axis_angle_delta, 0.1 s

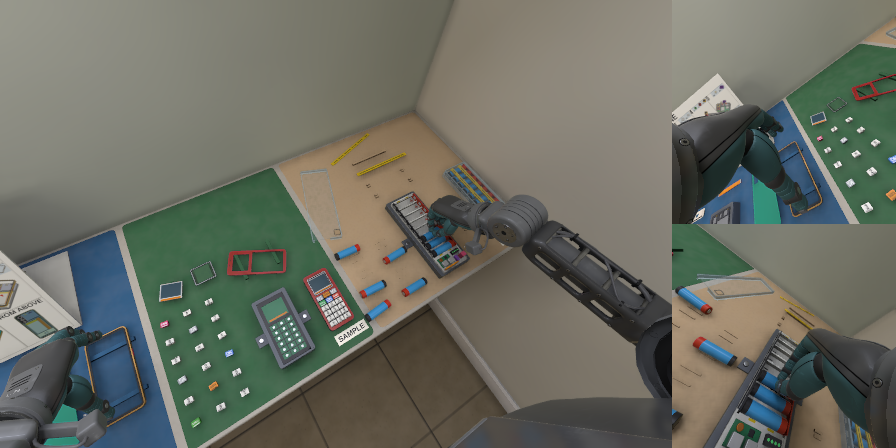R 337 -374 866, 0 0 -100, 100 0 0, 0, tips 15 40 123, 17 53 124, 6 43 73, -10 40 65. L 368 312 980, 0 1 -100, -100 0 0, 96, tips 15 12 123, 21 -106 124, 4 -106 125, -13 -107 122. Base. Camera 184 50 1499, 39 -30 -87, -51 -86 7

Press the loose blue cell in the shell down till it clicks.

right position: -0.1 0.0 -1.9; rotation: 0.04 1.00 -0.01 0.3; gripper: 0.1; thumb: 0.2 1.6 -0.6; index: 0.2 -1.5 -0.6; middle: 0.0 0.0 -0.3; ring: 0.0 0.0 -0.3
left position: 0.0 0.0 0.0
base: 0.0 0.0 0.0
